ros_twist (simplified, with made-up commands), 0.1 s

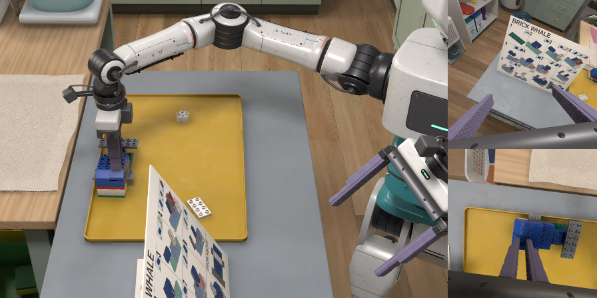R 372 -683 92, 0 0 -100, -88 -47 0, 13. L 541 -53 323, 38 -53 -76, -51 -81 30, 128. Base. Camera 1401 172 1185, -68 -38 -62, -49 87 1

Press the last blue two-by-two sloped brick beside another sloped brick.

right_twist: {linear: {x: 0.007, y: 0.007, z: 0.015}, angular: {x: 0.00, y: 0.00, z: 0.00}}
right_gripper: {position: 0.000}
left_twist: {linear: {x: 0.000, y: 0.000, z: 0.000}, angular: {x: 0.00, y: 0.00, z: 0.00}}
left_gripper: {position: 0.128}
cmd_vel: {linear: {x: 0.000, y: 0.000}, angular: {z: 0.00}}
